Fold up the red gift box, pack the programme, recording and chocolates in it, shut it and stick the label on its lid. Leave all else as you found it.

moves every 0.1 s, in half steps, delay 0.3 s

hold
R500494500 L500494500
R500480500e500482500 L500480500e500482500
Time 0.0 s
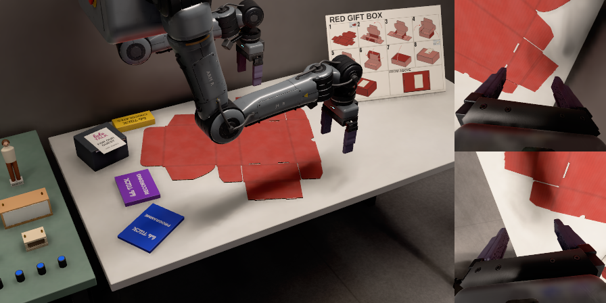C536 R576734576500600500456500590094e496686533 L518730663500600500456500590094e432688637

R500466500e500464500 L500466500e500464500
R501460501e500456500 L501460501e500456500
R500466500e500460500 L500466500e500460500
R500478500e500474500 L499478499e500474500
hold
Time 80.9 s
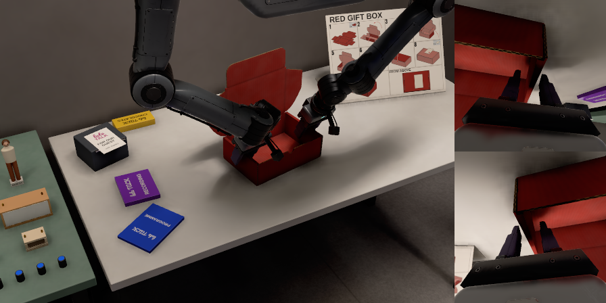C536 R559749614475590536418500443040e635640606 L511749581475590536418500443040e459659530

R519472476486500491500 L519472473488500492500
R509488486493500495500 L509488486493500495500
R503498495 L502496496
R500500497
hold
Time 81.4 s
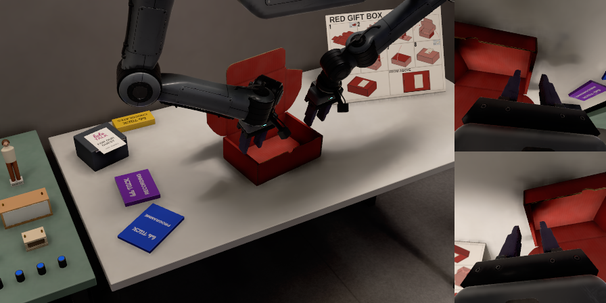C536 R564736607484596523418500443040e645630609 L516736574483596524418500443040e452658530

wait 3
R497502500 L503500500
L504500502
R499500499
hold
hold
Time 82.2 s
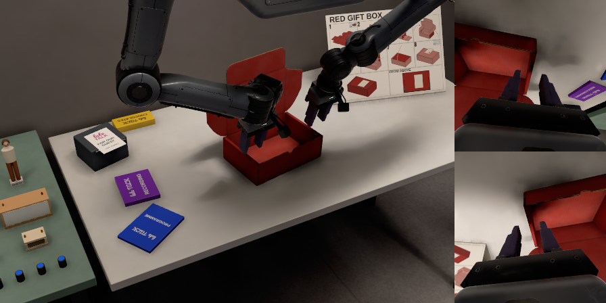C536 R564736606484596523418500443040e645630608 L516736573484596524417500444040e452658529

hold
B499503503
B497512510
B494525521
B491538531
B488548539
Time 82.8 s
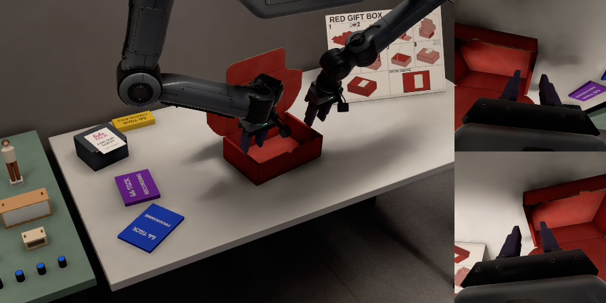C536 R564736606484596523418500443040e645630608 L516736573484596524418500443040e452658529

B485554544
B484557547
B485557548
B486554545
B487547539
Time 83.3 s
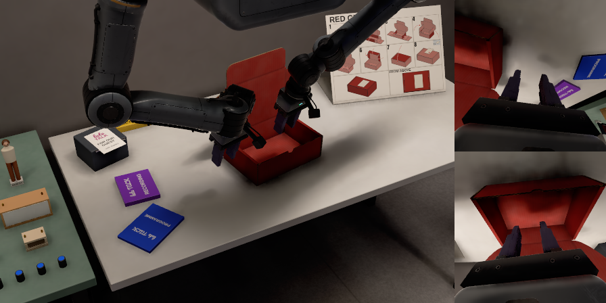C536 R537736595481596521425500433040e617630608 L494736557481596522425500433040e436658505

B490538532
B493527523
B496514512
R504500504
hold
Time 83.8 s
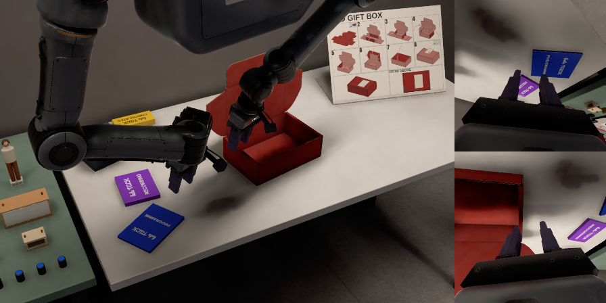C536 R505736576478596517437500422040e582630601 L469736531478596518437500422040e420658470

hold
hold
hold
hold
R478506484502474496460 L484508485496524498460
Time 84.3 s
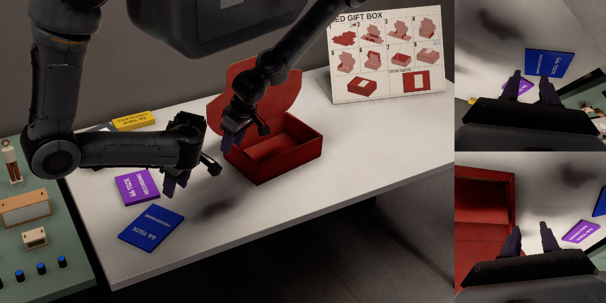C536 R502736574478596517439500421040e578630600 L467736528477596518439500421040e419658466

R457514469501448492500 L465514469492546499500
R444518461501440492500 L453516459490554501500
R451516466502438490500 L458516465490554498500
R455516467502438487500e434526507 L463516464490554495500
R453516464501440489500e427524505 L458516462492554497500
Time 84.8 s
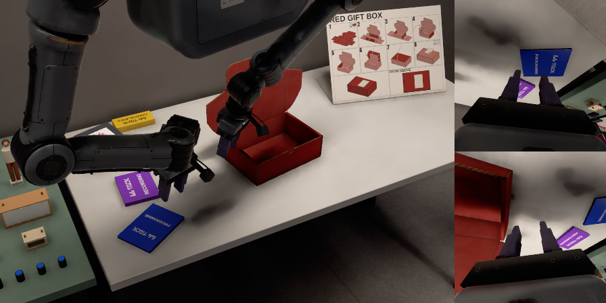C536 R497737570478597513456502410040e574633601 L463737524481596518426498433040e416656458

R451516466502440490500e426524501 L457516463490554498500
R455516467502440490500e424522498 L460518463490554498500
R455514465501440489500 L463516461490554498500
R453514464501440489500 L460516461490554498500e462474491
R454516466502440490500 L460516463490554498500e460476500
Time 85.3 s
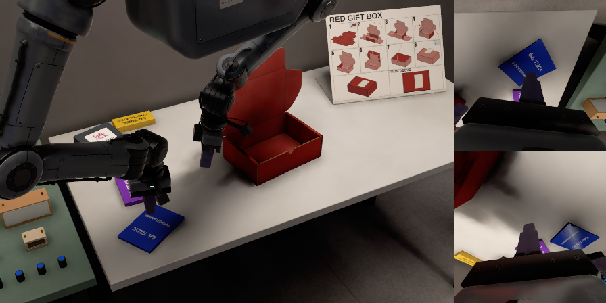C536 R484742560482598503514505401000e555640601 L451742514492598516402495479000e408648440

R455516467502440490500 L460516463490552498500
R457514469501442489500 L461516462490550498500
R461512471501448492500 L465514467490546498500
R474508483500466494500 L477508480493530498500
R492504494500486497500 L492504491497512500500
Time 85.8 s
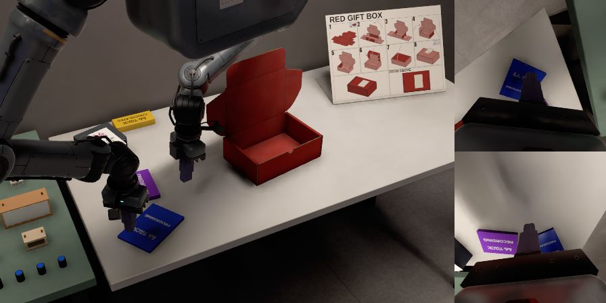C536 R471747551492600497567503426000e531645598 L440746504500600509405497532000e398641437

hold
R500500500500500500500 L501502499500500500500
L500500500
hold
hold
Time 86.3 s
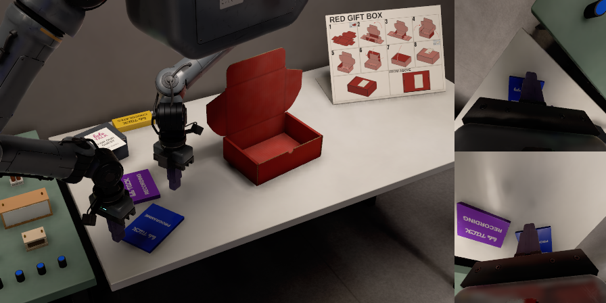C536 R465748546498600496585500447000e520646594 L435748498503600504415500553000e394638438

hold
R501500501
hold
hold
hold
R496530493 L511532512
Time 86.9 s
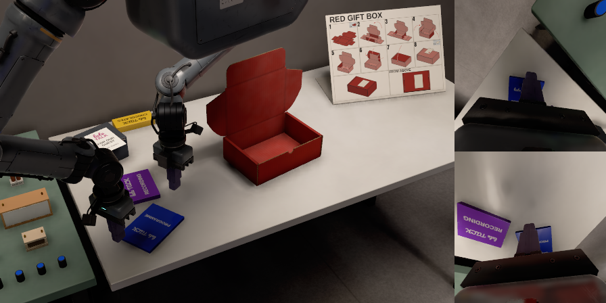C536 R465748546498600496585500447000e520646594 L435748498503600504415500553000e394638438

R494560487500498500500 L518560524500498500500
R497558487 L517558519
R495542491 L506542510
R492530494 L502530506
R496520496 L504520504
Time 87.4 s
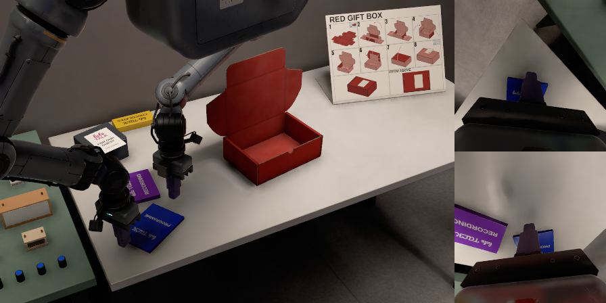C536 R465757545499600496585499448000e518647590 L438757501503600504415500552000e398643442

R500512497 L503512503
R498508494 L502508506
R495504491 L504504507
R492500488e486500493 L506500510
R491500487 L509500513
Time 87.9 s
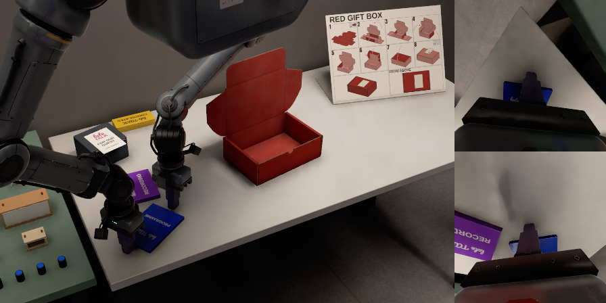C536 R463763543498600496585499448000e515649585 L439763503503600504415500552000e401647446

R492500488 L508500512
R495498488 L506498510
R497492487 L506492510
R495476488 L506476510
R494456490 L506456510
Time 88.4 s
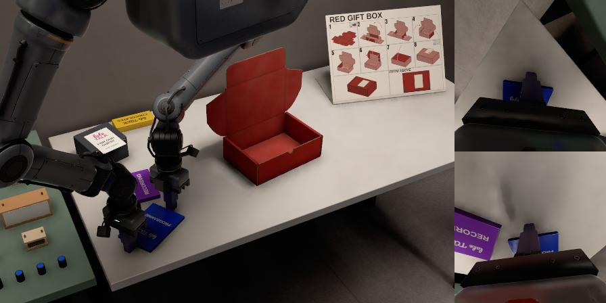C536 R462764542499600497585500448000e513649583 L439764504502600503415500552000e403648447

R492430488 L506432510e476478481
R492410488 L505410512
R491400490 L505398512
R492402491 L508402512
R494438490 L508438512
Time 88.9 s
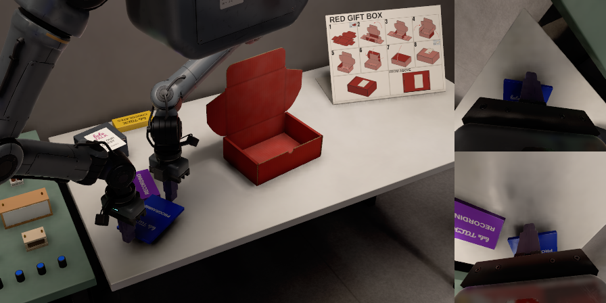C536 R463752541499600498585500448000e515648587 L439752504501600502415500552000e399645444

R494478490
R495494488 L506494510
hold
hold
B500499499
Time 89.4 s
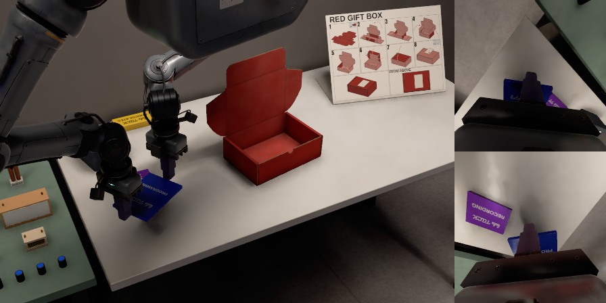C536 R462736542499600498585500448000e517646592 L439736504501600502415500552000e396641439

B501492494
B503480486
B505466476
B506454468
B507447462
B507443459
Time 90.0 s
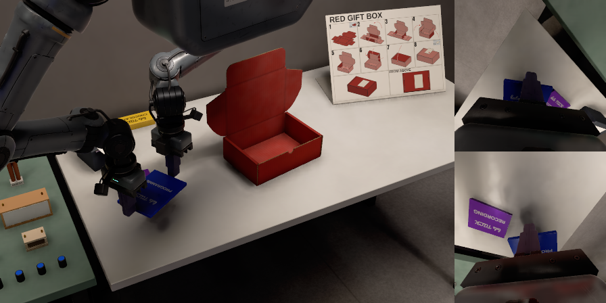C536 R467736547499600498584500445000e522646595 L443736510502600502416500555000e398640444

B507443459
B506446462
B506453467
B505464474
B503477483
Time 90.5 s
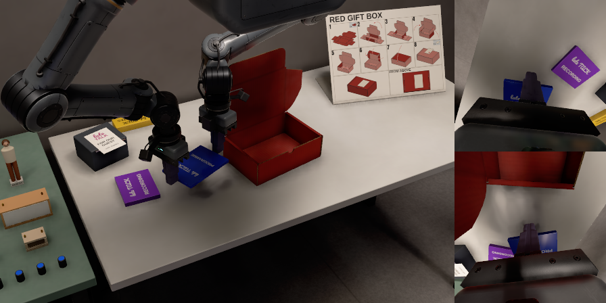C536 R497736573499600498574500433000e556646610 L468736540502600502426500567000e412641479

B501491492
hold
hold
hold
hold
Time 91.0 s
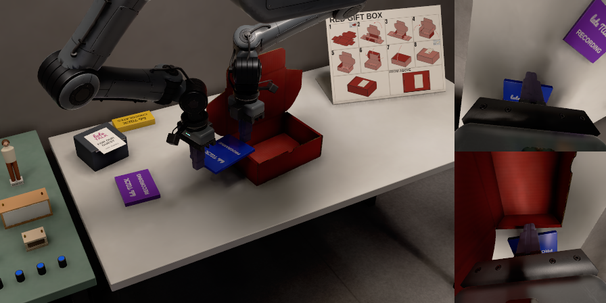C536 R513736583499600498569500428000e578646618 L481736552502600502431500572000e423641500

hold
hold
R523496514497502503500 L538496534503504497500
R556496536497506503500 L567496561503506497500
R573496550497508503500 L583496576504508496500
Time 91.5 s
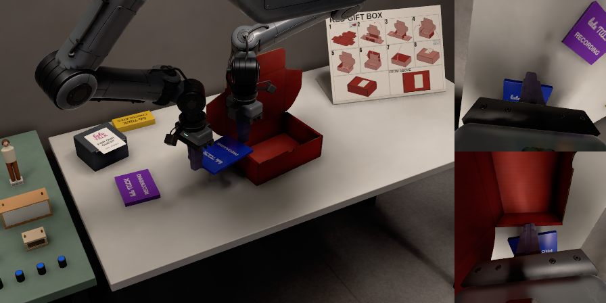C536 R512736582499600498569500428000e577646617 L480736552502600502431500572000e422641499

R568496544498508504500 L578496570503508497500
R563496541498508504500 L572496567502508496500
R565498544497508503500 L578496570502508496500
R565498547497508503500 L578494570503508497500
R564496545497508505500e573460516 L577494569504508496500
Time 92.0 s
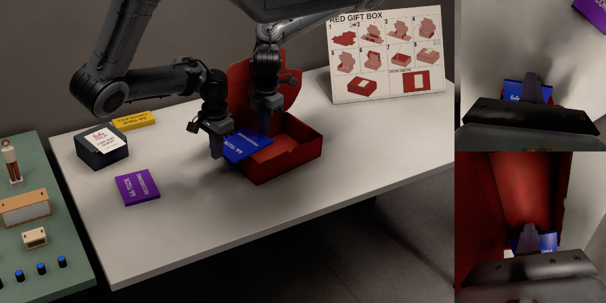C536 R529736594499600499565500424000e594642623 L495736566502600502435500576000e435651508

R560496541497508505500 L573494564504508496500
R553496536498506504500 L566494559503506497500
R530496522498504504500 L547494541502504496500
R508496506 L528496523
R492498497 L512496511
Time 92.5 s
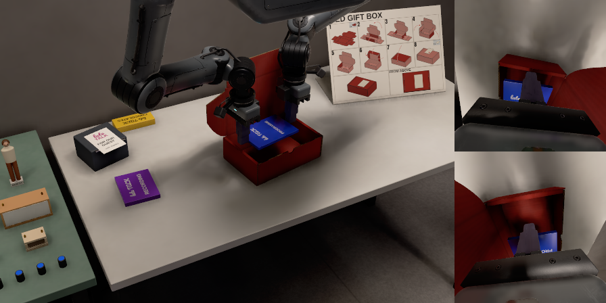C536 R549736608498600499559500419000e614632627 L513736582502600502441500581000e453658523

R489498494497500503500
hold
R489496494
hold
R489504494 L509502508
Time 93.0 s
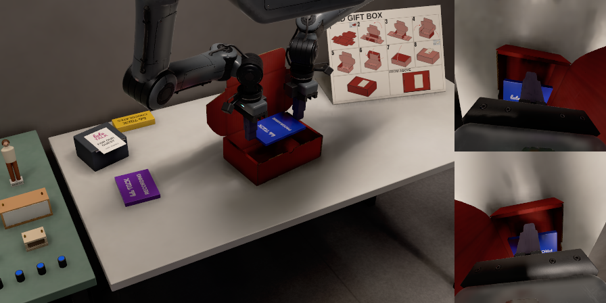C536 R553736611499600498557499418000e619629627 L517737586503600501443500582000e458659528

R483538502 L505536514
R478574506 L502572520
R480592502 L500590518
R486592493 L506590510
R489568491e466526485 L509566508
R489542494 L509540508
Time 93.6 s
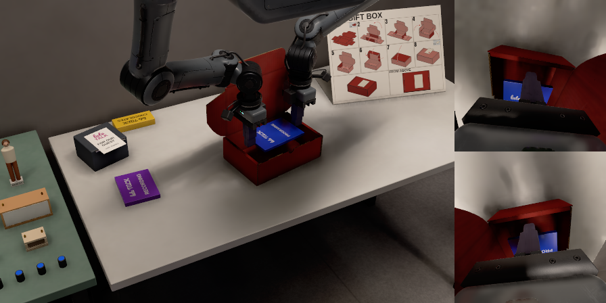C536 R552745613499600498557499418000e615633626 L516745587502600501442500582000e456658533

R487524498 L508522509
R491514492 L510510505
R495504494 L506504500
R500500500 L499500499
R503498503 L496498496
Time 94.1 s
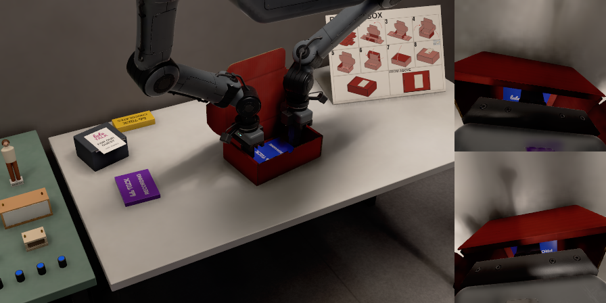C536 R551762613499600498557499418000e608639622 L515762588503600502442500582000e459657539

R507494505 L493494495
R507472505 L493472495e479498494
R503448503 L496448498
R500428503 L499430501
R501418501 L500418497
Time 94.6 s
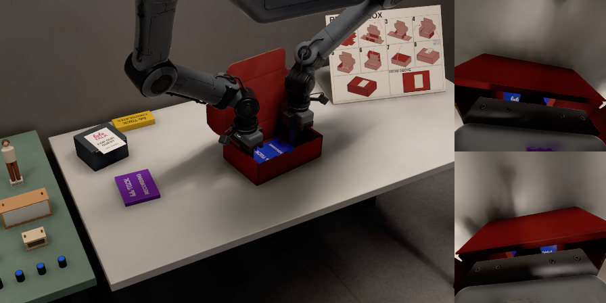C536 R552762613497600497558499418000e609639622 L515762587504600502443500582000e458657538

R503414500 L501412499
R505418493e529464517 L503418495
R522448470e531474505 L520450469
R543482440e541488486 L541482440
R553498421e545494476 L553496424
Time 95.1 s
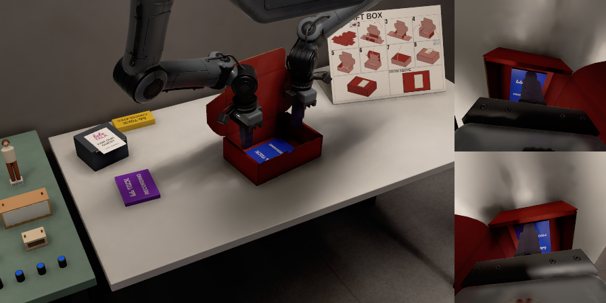C536 R553742614497600498558500418000e618631626 L514742587504600503443500582000e453657532

R550498424e545492476 L554498425
R550496429e543490476 L550498429
R548498434e538490477 L545498431
R530498458 L528498456
R509500486
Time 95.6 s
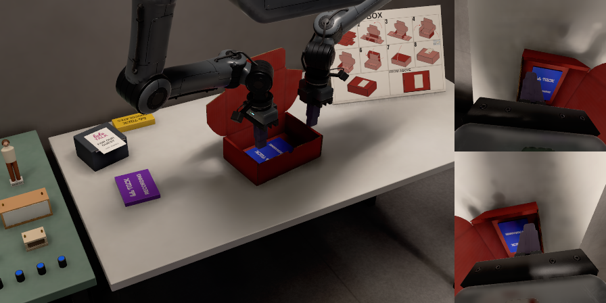C536 R563735599497600498558500418000e629627623 L525735572504600503442500582000e455659523

L498500504
hold
hold
hold
R496500501
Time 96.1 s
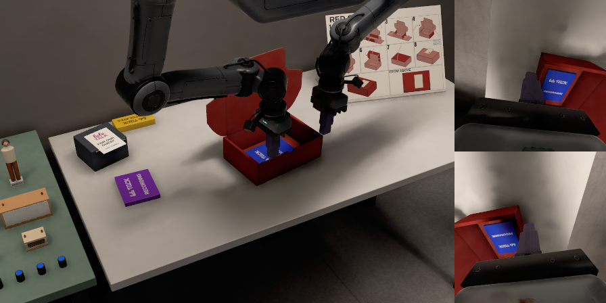C536 R570735590497600498558500418000e634625620 L531735563504600503442500582000e455659522

hold
hold
hold
B500501501
B501509507
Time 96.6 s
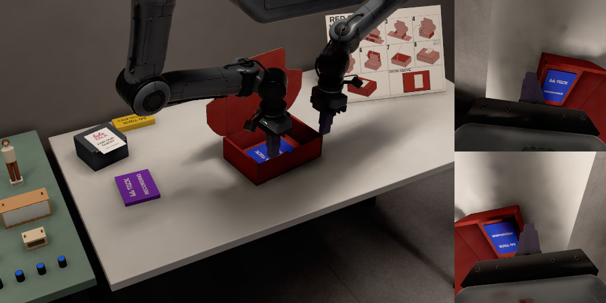C536 R569735590497600497558500418000e634625620 L531735563504600503443500582000e455659522

B503522518
B504536530
B505547539
B506554544
B506556545
B505552542
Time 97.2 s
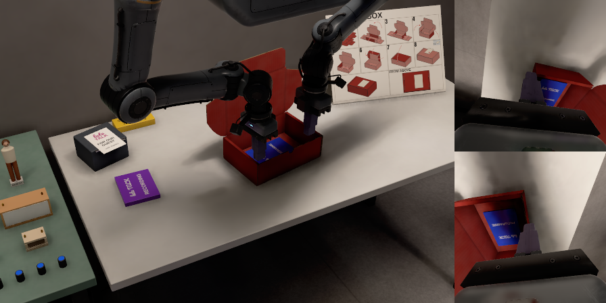C536 R555735588497600497563500422000e621625622 L519735559504600503437500578000e448659515

B504543536
B504531526
B502516514
hold
hold
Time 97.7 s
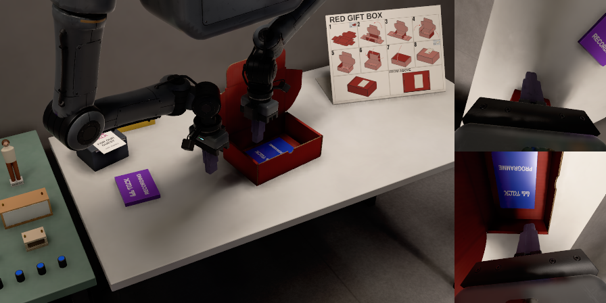C536 R519735580498600497574500433000e578625625 L488735545503600503426500567000e425659490

hold
hold
hold
hold
R461508495500508500500 L454508508500508500500
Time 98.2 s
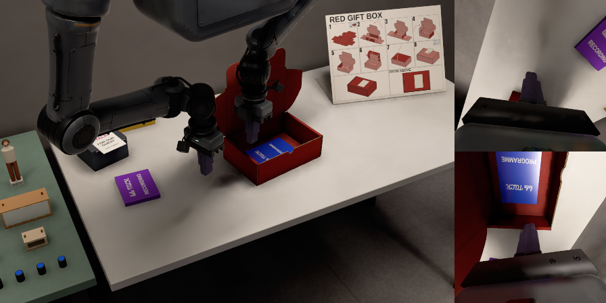C536 R517735580498600497575500434000e573625625 L487735544503600504425500566000e423659487

R421518489500518500500 L408518514500518500500
R400522487500520500500 L382522514500520500500
R409520487500520500500 L391520516500520500500
R414520488500520500500 L397520516500520500500
R410520489500520500500 L394520516500520500500
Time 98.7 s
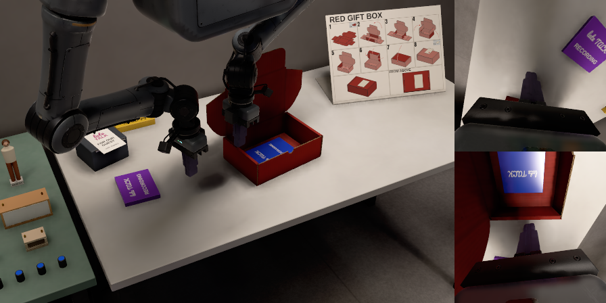C536 R506737578497600497569500428000e566631623 L473737546504600503431500572000e417658486

R407520489500520500500e422536473 L391520516500520500500
R410518489500520500500 L393520517500520500500
R410518489500520500500 L395520518500520500500
R412520487500520500500 L397520516500520500500
R414518488500520500500 L398518515500520500500
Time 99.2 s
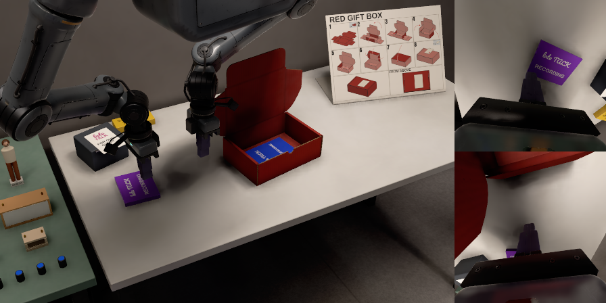C536 R481743574497600497554499416000e546643616 L443743550504600502446500584000e401650487

R423516491500518500500 L408516514500518500500
R452510494501512501500 L441510509500510500500
R480504499 L477504504501504501500
R499502501 L499504501
R500500500500500500500
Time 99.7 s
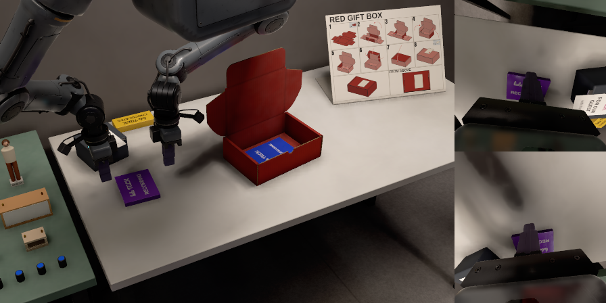C536 R458748571497600498538499408000e526650605 L416748554505600501462501593000e390643490

R499500499
hold
hold
hold
R501500501
R504500502
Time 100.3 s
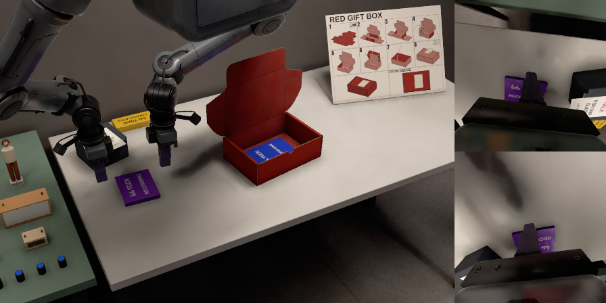C536 R457749571496600498537500407000e524650603 L415749555504600502463500593000e389643490

hold
hold
hold
R490530498500498500500 L514530504500498500500
R482558495 L527558506
R486556493500498500500 L525558504
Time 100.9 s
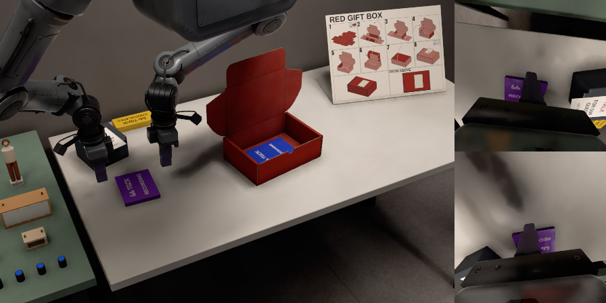C536 R457748571496600498537500407000e525650604 L415749555504600502463500593000e389643490

R490544495 L512544505
R493530498 L505530503500498500500
R496520498 L504520502
R496512498 L504512502500500500500
R495508497 L505508503
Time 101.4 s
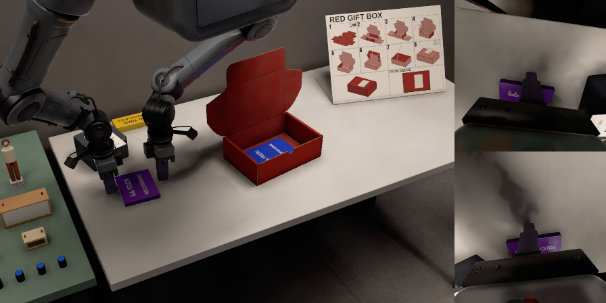C536 R454761570497600498539499408000e518651598 L420761556504600502462500592000e395647495

R490504495 L507504505
R489502494 L512502505
R486500493 L517502507
R486500493 L515502505
R488498495 L511498504
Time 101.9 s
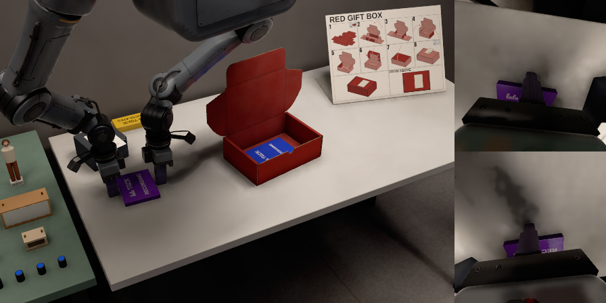C536 R452764569497600498538500408000e515652596 L421763557504600501461500592000e398648497

R488492495 L511492504
R489476496e502494514 L510476505e487492498
R489454496 L511456506
R487430498 L511432506
R490410495 L511414504
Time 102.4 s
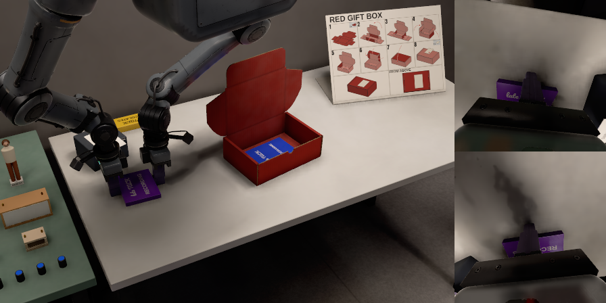C536 R452763569498600499538499408000e514652595 L422762557503600501461500592000e398648497

R489398494 L511402504
R488402495e512496516 L510402505
R487438498 L510438505
R487476498
R492492497 L514496504
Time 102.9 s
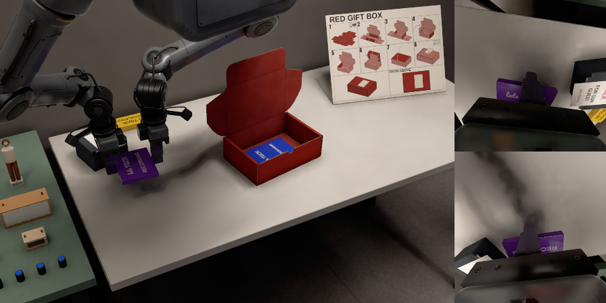C536 R452741569498600499538500408000e519650601 L422741557502600501461500592000e391644492

hold
hold
hold
hold
B499499500
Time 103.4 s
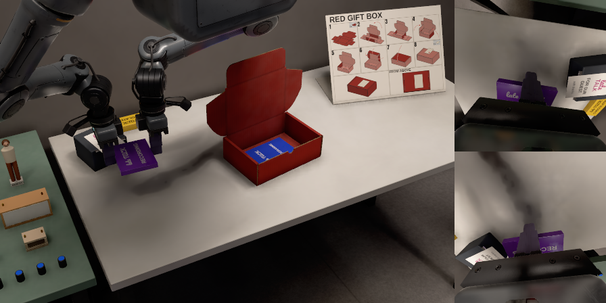C536 R451736569498600499539499408000e520650602 L422736557503600501461500592000e389643491

B498498500
R490496495 B497497500
B496497500
B495496500
B494495500
B493495500
B492494500
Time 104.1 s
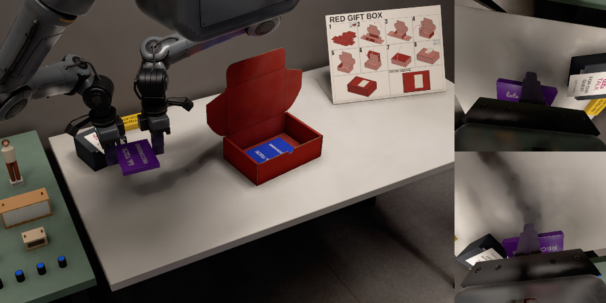C536 R453737569498600499539499408000e521650602 L424736557503600501461500592000e391643491

B492494500
B492494500
B492494500
B493494500
B493495499
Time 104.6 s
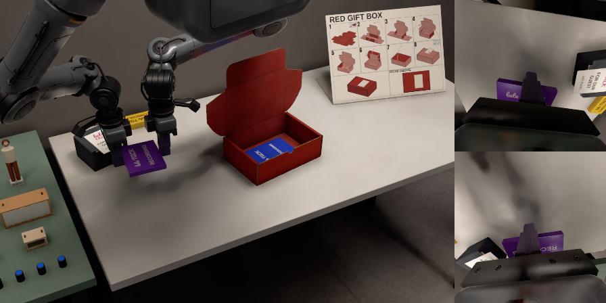C536 R458737567498600499539499408000e526650600 L428736555503600501461500592000e396643490

B494495499
B495496500
B496497501
B497498500
hold
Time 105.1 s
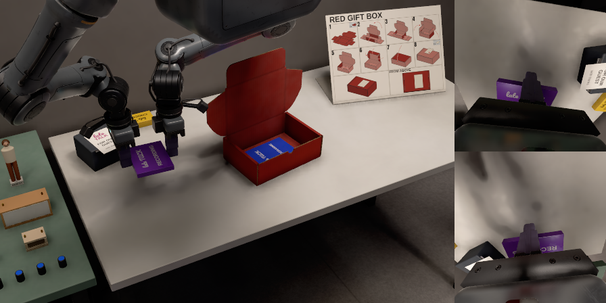C536 R463737566498600499538499408000e531650599 L433736554503600501461500592000e401643489

B499499500
hold
B498498500
B497498500
B495497500
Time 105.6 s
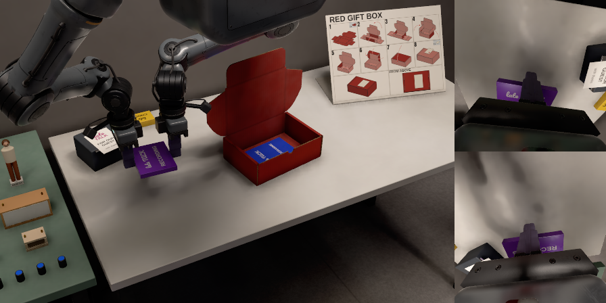C536 R465737566498600499538499408000e533650599 L435736554503600501461500592000e402643488

B494496500
B494495500
B493494500
B492494500
B492494500
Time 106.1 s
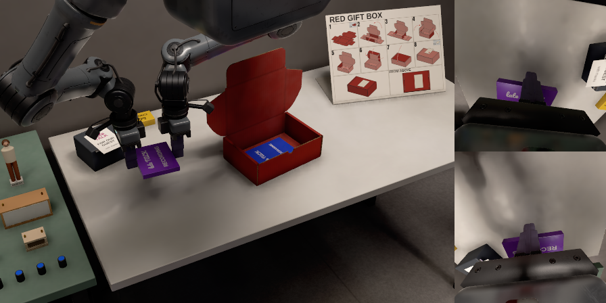C536 R467737565498600499538499408000e535650598 L437736553503600501461500592000e405643488

B493494500
B493494500
B493494500
B493495500
B494496500
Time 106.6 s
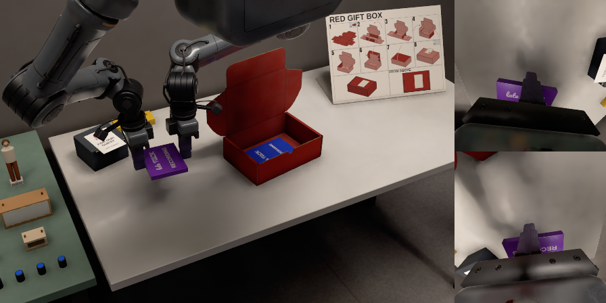C536 R472737564498600499538499408000e540650597 L443736552503600501461500592000e410643487

B495496499
B496497499
B497498500
B498499501
hold
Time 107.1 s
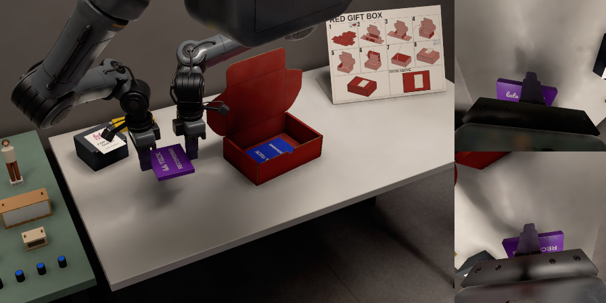C536 R477737563498600499538499408000e545650596 L447736551503600501461500592000e414643486

B499499500
B498498499
B497497500
B495496500
B494496500
